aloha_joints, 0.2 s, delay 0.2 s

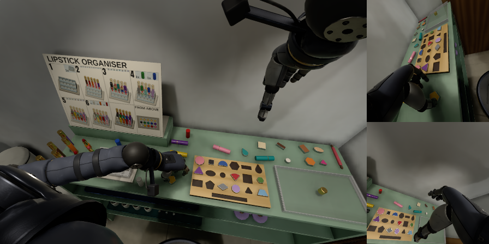R joints 147 19 -114 116 100 -67 91, 440 -13 414, 0 0 -100, 100 0 0, 96, tips 15 -12 123, 21 106 124, 4 106 125, -13 107 122, -28 104 102. L joints -1 55 -34 133 36 -56 11, 345 164 40, -1 -1 -100, -72 69 0, 31, tips 15 -15 125, 15 -78 125, 7 -43 74, -10 -40 66, -21 -39 60. Torso joints 754. Base. Camera 121 33 642, 60 27 -75, 41 -91 0
[-0.013, 0.959, -0.599, 2.323, 0.635, -0.978, 0.193, 0.32, 0.015, -0.015, 0.125, 0.015, -0.078, 0.125, 0.007, -0.043, 0.074, -0.010, -0.040, 0.066, -0.021, -0.039, 0.060, 2.562, 0.330, -1.995, 2.021, 1.751, -1.161, 1.583, 1.00, 0.015, -0.012, 0.123, 0.021, 0.106, 0.124, 0.004, 0.106, 0.125, -0.013, 0.107, 0.122, -0.028, 0.104, 0.102, 0.754, 0.000, 0.000, 0.000]

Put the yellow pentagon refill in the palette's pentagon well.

[-0.080, 1.021, -0.579, 2.316, 0.625, -0.898, 0.184, 0.32, 0.015, -0.015, 0.125, 0.015, -0.077, 0.125, 0.007, -0.043, 0.074, -0.010, -0.040, 0.066, -0.021, -0.039, 0.060, 2.563, 0.329, -1.995, 2.020, 1.751, -1.162, 1.584, 1.00, 0.015, -0.012, 0.123, 0.021, 0.106, 0.124, 0.004, 0.106, 0.125, -0.013, 0.107, 0.122, -0.028, 0.104, 0.102, 0.754, 0.000, 0.000, 0.000]
